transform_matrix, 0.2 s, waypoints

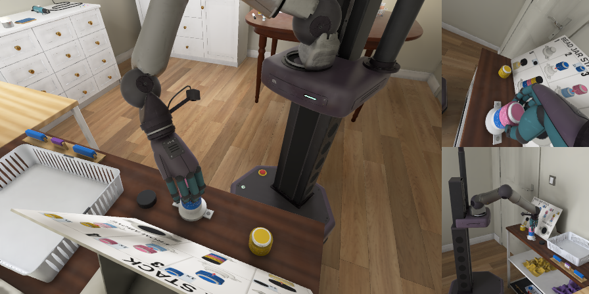R 510 30 96, 0 -1 -100, 6 100 -1, 43, tips 14 16 124, 21 75 125, 4 74 125, -12 69 122, -28 71 110. Base. Camera 671 338 525, -48 -57 -67, -76 65 -1
matrix: -0.998 0.057 -0.004 0.510 0.057 0.998 -0.005 0.030 0.003 -0.005 -1.000 0.096; gripper: 0.043; thumb: 0.014 0.016 0.124; index: 0.021 0.075 0.125; middle: 0.004 0.074 0.125; ring: -0.012 0.069 0.122; little: -0.028 0.071 0.110
base: 0.000 0.000 0.000

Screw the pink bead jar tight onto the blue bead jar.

matrix: -0.734 0.679 -0.003 0.508 0.679 0.734 0.007 0.031 0.007 0.003 -1.000 0.095; gripper: 0.029; thumb: 0.017 0.034 0.121; index: 0.021 0.066 0.124; middle: 0.004 0.068 0.124; little: -0.028 0.072 0.110
